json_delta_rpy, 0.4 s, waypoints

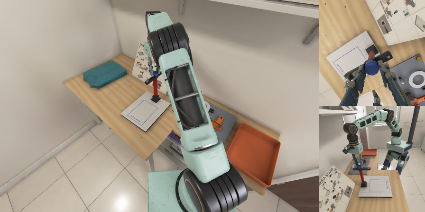R 664 117 279, -1 0 -100, 54 -84 -1, 35. Base. Camera -5 130 753, 63 -4 -78, -6 -100 0

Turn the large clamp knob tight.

{"arm": {"position": {"x": -0.1, "y": -0.1, "z": -0.5}, "rotation": {"roll": 0.1, "pitch": -0.1, "yaw": -1.0}, "grip": 0.18}, "base": {"forward": 0.0, "left": 0.2, "turn_left": 0.0}}
